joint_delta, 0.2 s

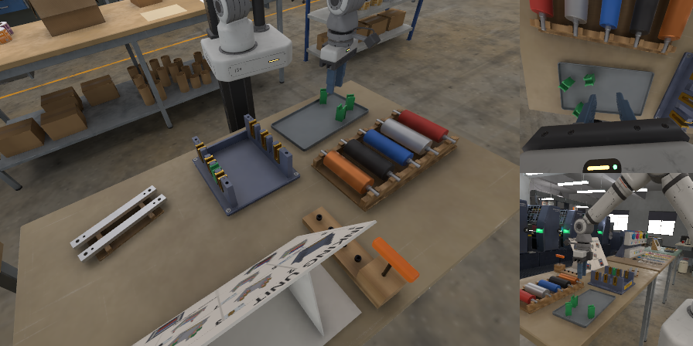R joints -15 32 102 0 47 -11, 578 143 148, 0 -1 -100, 45 -89 0, 36. Torso joints 568. Base. Camera 1176 -272 552, -66 17 -73, 35 93 -9

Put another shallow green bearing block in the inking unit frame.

R460526505500469525500
